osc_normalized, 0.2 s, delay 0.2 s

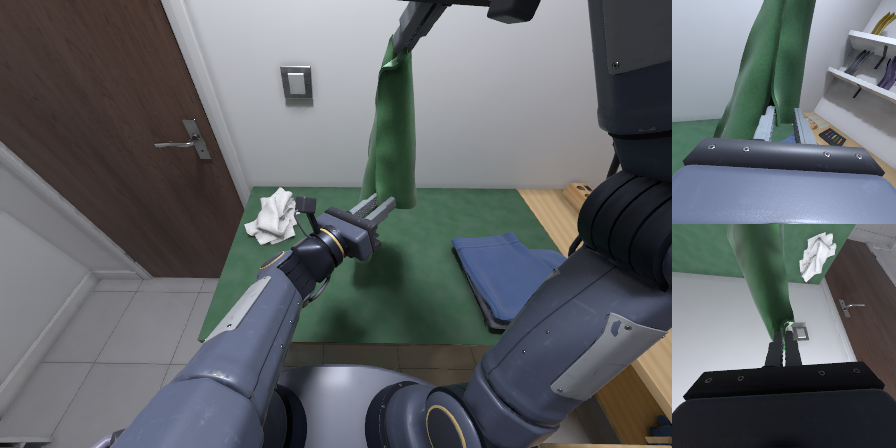R 439 -90 1380, 60 23 -76, -27 96 8, 4. L 384 -87 1140, 69 -72 5, -69 -64 34, 26. Base. Head 0 49. Camera 50 -1 1462, 66 0 -75, 0 -100 0

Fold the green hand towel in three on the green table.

[0.000, 0.000, 0.000, 0.000, 0.000, 0.000, 0.97, 0.013, 0.008, -0.004, 0.000, 0.000, 0.000, 0.76, 0.000, 0.000, 0.000, 0.000, 0.000]
